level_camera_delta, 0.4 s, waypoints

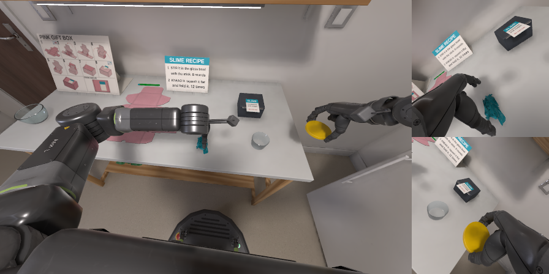R 390 372 298, 0 100 0, -14 0 99, 73, tips 15 6 124, 24 94 125, 6 93 125, -10 43 56, -22 42 51. L -10 448 342, 2 100 1, -1 1 -100, 96, tips 15 12 123, 24 -105 124, 6 -106 125, -10 -40 66, -22 -40 59. Base. Head 7 50. Camera 1333, -1 81 59, 100 1 0

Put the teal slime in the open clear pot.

R500500500500500500485t502538493i498478500m500482498r500500500l501500500 L493537501500501503500t501500501i500500500m500500500r500500500l500500500 B500500500
